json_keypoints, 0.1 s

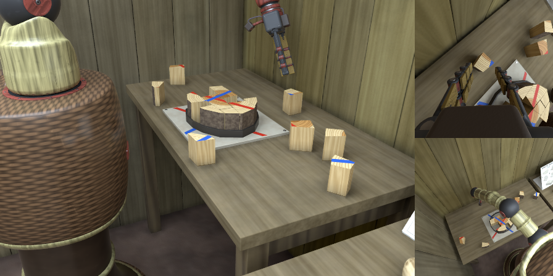R 712 247 140, 18 -40 -90, -46 -84 29, 53. Base. Camera 258 -904 497, 15 88 -44, 98 -17 -1
{"arm": {"points": [689.9, 295.4, 247.2, 728.6, 277.8, 129.2, 695.1, 216.1, 150.1]}, "base": [0.0, 0.0, 0.000]}

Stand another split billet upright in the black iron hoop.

{"arm": {"points": [697.4, 279.4, 249.6, 716.4, 274.6, 125.6, 714.2, 205.5, 149.6]}, "base": [0.1, 0.1, 0.000]}
